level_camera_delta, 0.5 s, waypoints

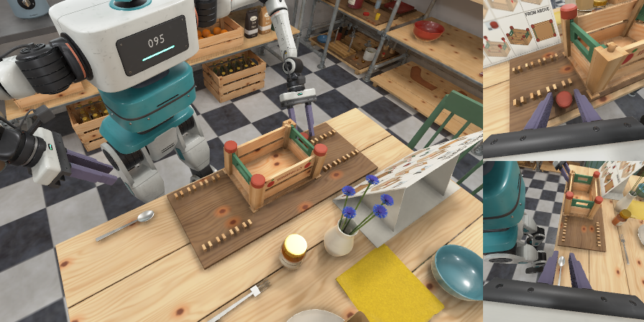R -325 560 422, 49 82 30, 52 0 -86, 27. L 249 763 772, 19 71 -68, -96 0 -28, 54. Base. Camera 801, 1 77 64, 100 -1 0

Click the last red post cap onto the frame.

R500500500 L500504501500499500500 B500500500
